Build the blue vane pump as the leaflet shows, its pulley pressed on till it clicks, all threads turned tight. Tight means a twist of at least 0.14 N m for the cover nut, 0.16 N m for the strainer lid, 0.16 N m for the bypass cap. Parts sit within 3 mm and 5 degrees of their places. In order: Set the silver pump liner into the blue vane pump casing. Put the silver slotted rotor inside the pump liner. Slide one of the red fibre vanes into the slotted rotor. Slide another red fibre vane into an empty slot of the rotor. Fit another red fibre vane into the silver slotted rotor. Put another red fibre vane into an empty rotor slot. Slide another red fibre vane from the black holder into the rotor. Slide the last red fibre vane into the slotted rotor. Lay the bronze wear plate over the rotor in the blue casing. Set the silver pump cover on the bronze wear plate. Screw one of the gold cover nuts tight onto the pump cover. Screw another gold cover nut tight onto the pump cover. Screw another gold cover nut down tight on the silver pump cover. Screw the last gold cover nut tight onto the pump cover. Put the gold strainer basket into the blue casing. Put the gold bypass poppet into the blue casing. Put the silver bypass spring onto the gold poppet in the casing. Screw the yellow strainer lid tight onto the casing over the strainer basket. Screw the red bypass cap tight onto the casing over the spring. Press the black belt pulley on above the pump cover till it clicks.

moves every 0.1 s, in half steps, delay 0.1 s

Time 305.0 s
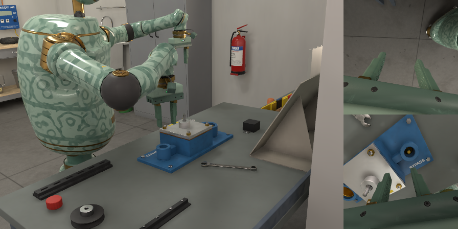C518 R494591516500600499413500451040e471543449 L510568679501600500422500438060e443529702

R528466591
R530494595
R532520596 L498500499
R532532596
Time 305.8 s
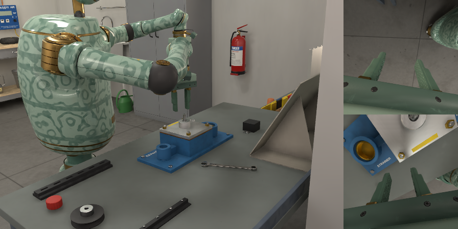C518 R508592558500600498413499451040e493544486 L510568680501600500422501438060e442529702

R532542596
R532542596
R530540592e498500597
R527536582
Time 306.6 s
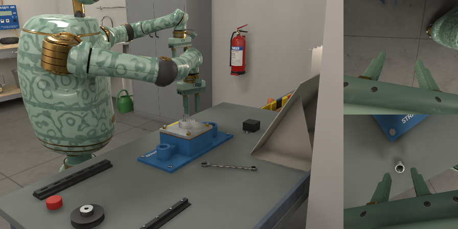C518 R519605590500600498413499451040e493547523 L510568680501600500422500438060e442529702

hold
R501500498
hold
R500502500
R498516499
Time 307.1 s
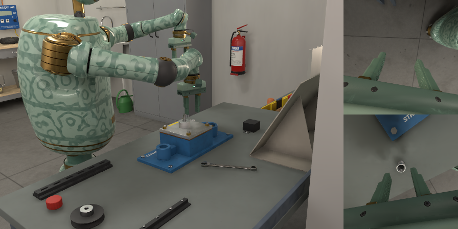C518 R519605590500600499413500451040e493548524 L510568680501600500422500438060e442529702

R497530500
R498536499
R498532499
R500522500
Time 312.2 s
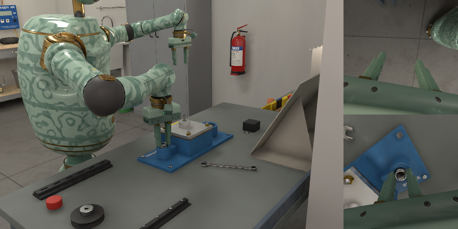C518 R491605507499600499413499451022e462544442 L510568680501600500422500438060e442529702

R500500500
hold
hold
R497500500500500500510
hold
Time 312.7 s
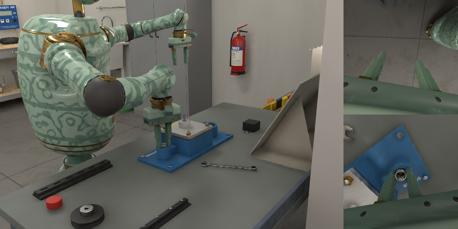C518 R491605507499600499413499451028e462545442 L510568680501600500422500438060e442529702

hold
R500498500
R500494500
R500484500
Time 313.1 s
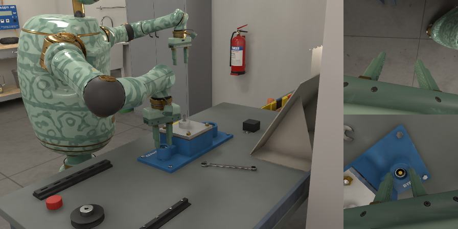C518 R491605507499600499413499451032e462545442 L510568680501600500422500438060e442529702

R500478487500498500500
R501476466500494500500
R504484437500490500500
R506492408500484500500
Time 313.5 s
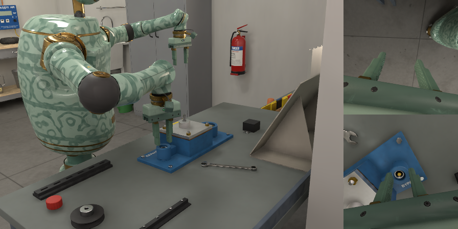C518 R491601502499600499414499449032e460542440 L510568680501600500422500438060e442529702

R506500391500482500500
R509502385500482500500
R509502385500480500500
R507502384498480499500
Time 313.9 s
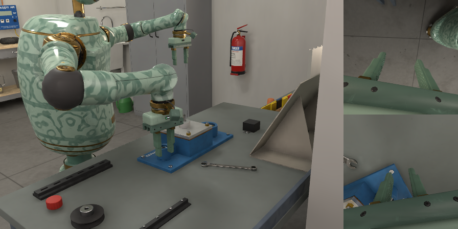C518 R493601480499600500422499438032e444537432 L510568680501600500422500438060e442529702

R506504385498482499500
R507504387500482500500
R507502387500480500500
R507502387498480499500
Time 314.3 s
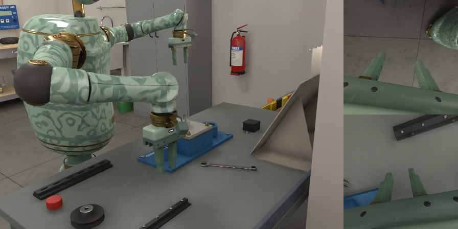C518 R494602456499600500431499428032e431532428 L510568680501600500422500438060e442529702

R507502387498480499500
R507502387497480500500
R507502387497482500500
R507504387500482500500
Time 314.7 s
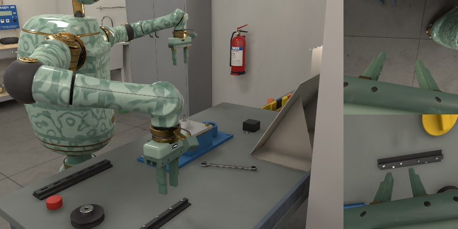C518 R496602431499600500442499419032e426531428 L510568680501600500422500438060e442529702

R507504387500480500500
R508502392498480499500
R508502412498484499500
R505502438497490500500
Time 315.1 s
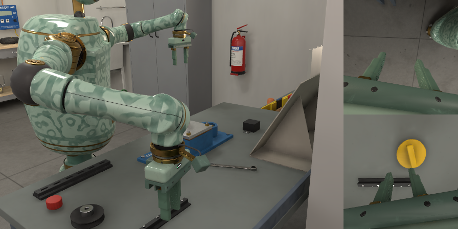C518 R497603408499600501453500412032e430532428 L510568680501600500422500438060e442529702

R503500467497494500500
R501500488
hold
hold
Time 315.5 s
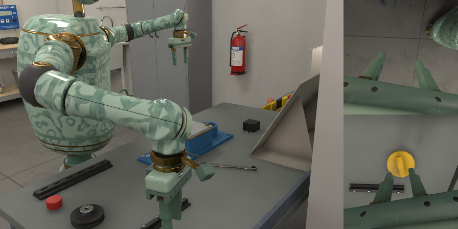C518 R497603402499600500457499410032e433533429 L510568680501600500422500438060e442529702

hold
R498514499
R498530499
R498536499
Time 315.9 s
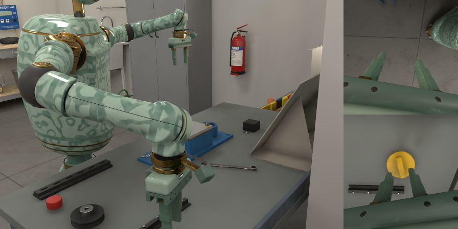C518 R497605402499600499457499410032e433534429 L510568680501600500422500438060e442529702

R500534500
R500530500500502500500
R500526500
R500518500
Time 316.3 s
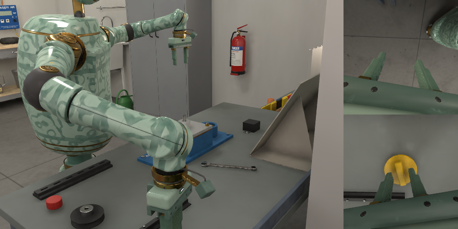C518 R497612401499600500456499410032e435536429 L510568680501600500422500438060e442529702

R499510502
R499504502
hold
hold
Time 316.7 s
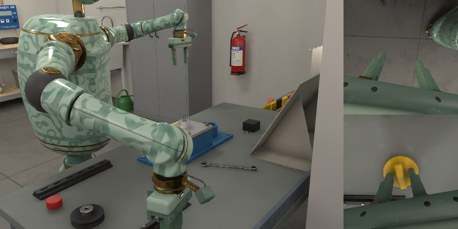C518 R497615402499600499456499410032e435537429 L510568680501600500422500438060e442529702

R500498500500500500468
hold
hold
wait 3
R498484499
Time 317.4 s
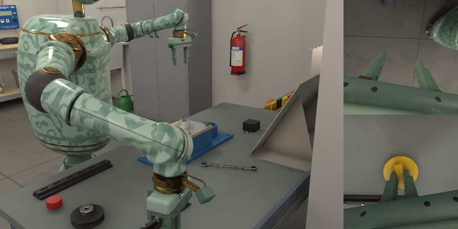C518 R497615402499600499456499410013e436537429 L510568680501600500422500438060e442529702

R500464500
R501444508501498498500
R504436524500494500500
R511446551500486500500
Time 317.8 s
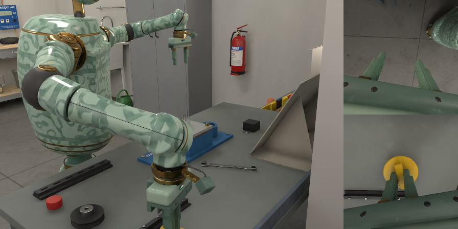C518 R498610402499600499456499410013e434535429 L510568680501600500422500438060e442529702

R517462579500480500500
R521474600502476501500
R522480608502474501500
R524480610502474501500
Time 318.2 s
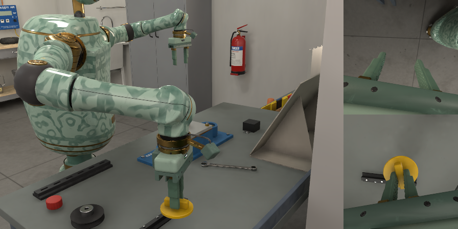C518 R501600417499600499469499405013e431532428 L510568680501600500422500438060e442529702

R524480610500474500500e525500504
R525482611501472498500e533496506
R525482611503472500500e541498509
R524480610502474501500e550508514
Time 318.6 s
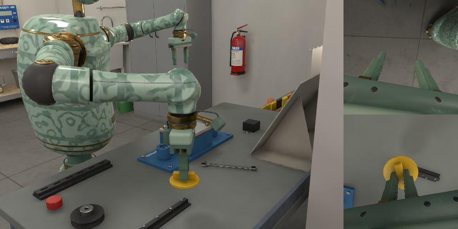C518 R505596437499600499485498401013e436532429 L510568680501600500422501438060e442529702

R522480611500474500500e555510517
R522482611500472500500e560508521
R524480610500472500500e566500526
R522482608502474501500e569500531
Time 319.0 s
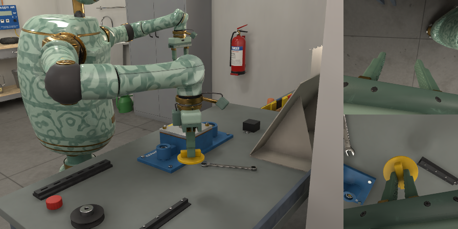C518 R511592463499600499508499400013e447534433 L510568680501600500422501438060e442529702

R522480608503474500500e570502537
R524480610501472498500
R524480610500472500500
R522482608500474500500
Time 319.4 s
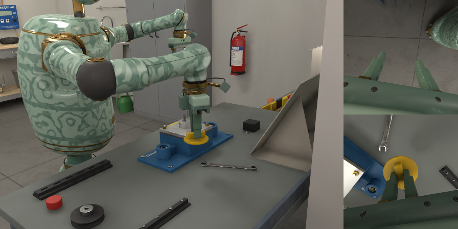C518 R517588487499600499528499404013e462534440 L510568680501600500422501438060e442529702

R524484610500474500500
R524484610501474498500
R524484610501472498500
R524488610502472501500
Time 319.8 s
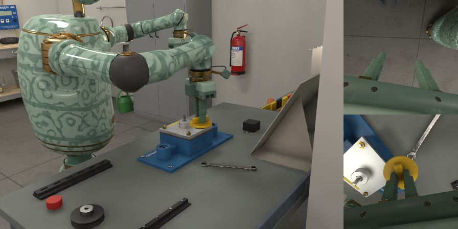C518 R521585507499600498544499410013e478533454 L510568680501600500422501438060e442529702

R524494610500474500500
R522506608501474498500
R522516608501474498500
R521534600501476498500
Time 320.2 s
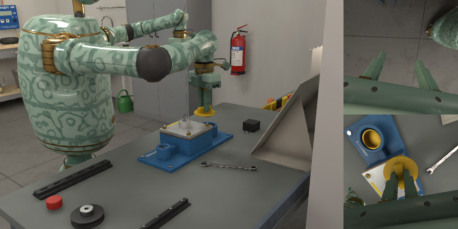C518 R527584530499600498561499420013e490532473 L510568680501600500422500438060e442529702

R518548588501478498500
R514548564501482498500
R510538543501488498500
R505522519
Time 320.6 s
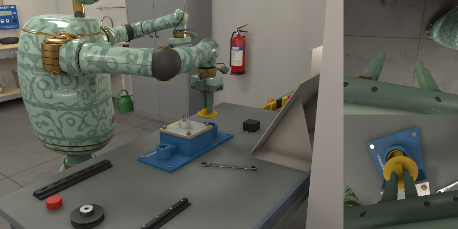C518 R531593552500600498574499433013e496536490 L510568680501600500422500438060e442529702

hold
hold
hold
R498502499
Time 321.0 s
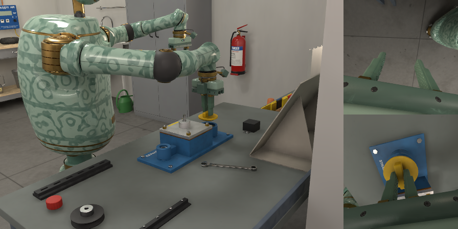C518 R532596554500600498576499435013e496537493 L510568680501600500422500438060e442529702

R498506499
R498514499502500501500
R498520499
R498520499502500501500
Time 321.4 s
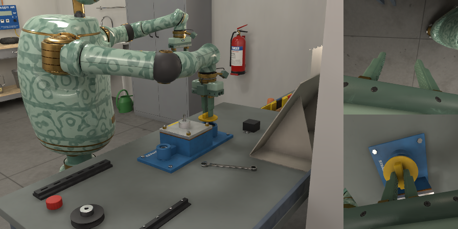C518 R532598554500600499576499435013e496538493 L510568680501600500422500438060e442529702

R500516500
R500510500
R498506499
R500502500
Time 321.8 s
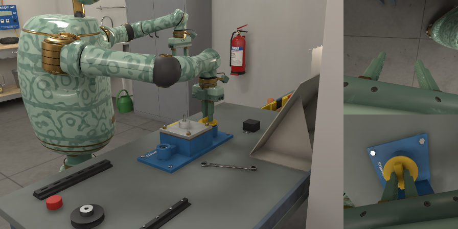C518 R532601554499600499576500435013e495541493 L510568680501600500422500438060e442529702

hold
hold
R500502500500544500500e497518500
R500502500502588501500
R500500500502606501500
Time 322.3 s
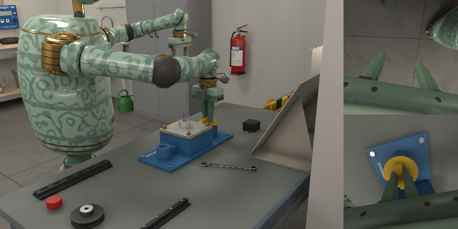C518 R532602554499600499568500427013e495542493 L510568680501600500422500438060e442529702

R500500500500608500500
R500500500500610500500
R500500500502610501500
R500500500502608501500e496512502
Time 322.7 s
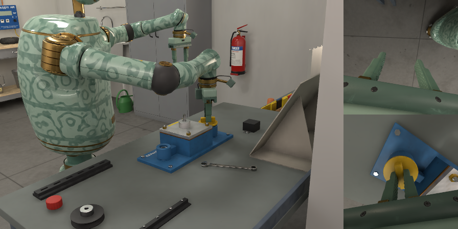C518 R532602554500600499497499400013e494547493 L510568680501600500422500438060e442529702

R500500500502608501500e499502502
R500500500502608501500e500500500
R500500500502608501500e501500498
R500500500502608501500e501500498
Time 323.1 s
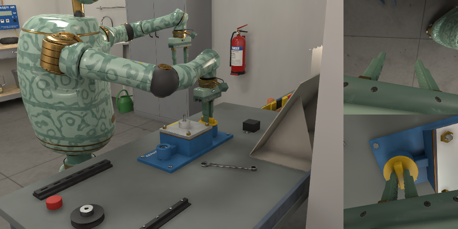C518 R532602554500600499427500432013e494548493 L510568680501600500422501438060e442529702

R500500500502606501500e500500500
R500500500502606501500
R500500500502608501500e500502500
R500500500502608501500
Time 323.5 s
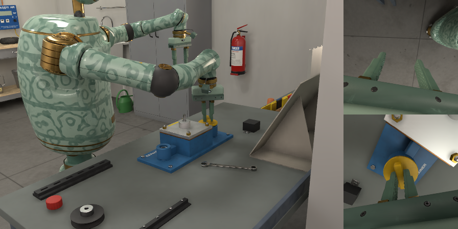C518 R532602554500600499400500504013e494549493 L510568680501600500422501438060e442529702

R501500498502600501500
R501500498502564501500
R501500498502526501500
hold
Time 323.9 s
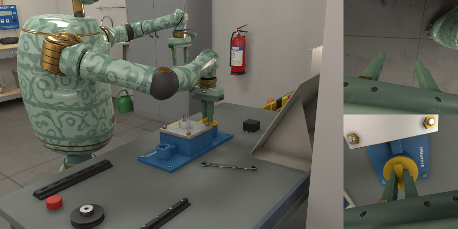C518 R532602554500600499423501564013e493550494 L510568680501600500422500438060e442529702

hold
R501500498502498501540
R501500498502498501540
R500500500500500500536
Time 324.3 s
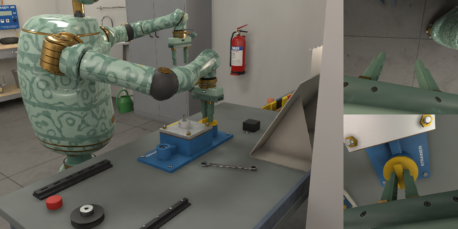C518 R532602554500600499425500566028e493551494 L510568680501600500422500438060e442529702

R497500500500500500500
hold
hold
R500498500500492500500
